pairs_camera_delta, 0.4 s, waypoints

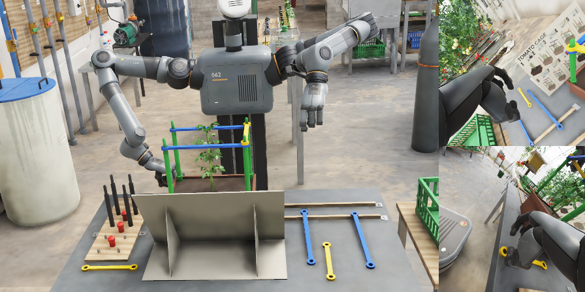R -180 155 1850, 27 90 34, 91 -13 -39, 13, tips 16 26 108, 26 67 109, 6 43 71, -13 41 63. L 268 -51 1445, 8 91 40, 26 -41 88, 14, tips 17 -25 108, 26 -68 109, 6 -44 75, -13 -41 67. Base. Camera 910, -8 -91 -40

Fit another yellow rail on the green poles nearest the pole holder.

R: position x=-9 y=+5 z=-25 rotation rx=+1.7 ry=-3.6 rz=+5.4 grip=+3 thumb thumb_x=+0 thumb_y=-3 thumb_z=+0 index index_x=+0 index_y=+1 index_z=+0 middle middle_x=+0 middle_y=+1 middle_z=+4 ring ring_x=+0 ring_y=-1 ring_z=+3 | L: position x=+0 y=+0 z=+0 grip=+1 thumb thumb_x=+0 thumb_y=+1 thumb_z=+0 index index_x=+0 index_y=+0 index_z=+1 middle middle_x=+0 middle_y=+0 middle_z=+0 ring ring_x=+0 ring_y=+0 ring_z=+0 | base forward=+0 left=+0 turn_left=+0.0
